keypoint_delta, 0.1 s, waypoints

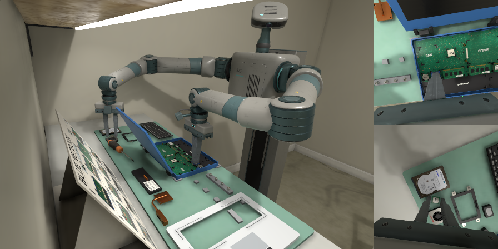R -361 441 1014, 0 100 0, 100 0 6, 31. L 60 429 770, 0 100 0, -56 0 83, 0. Base. Camera 462, 2 34 94, 100 -6 0

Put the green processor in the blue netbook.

R500501500500501500500501498 L500508500501501501501501501 B500500500
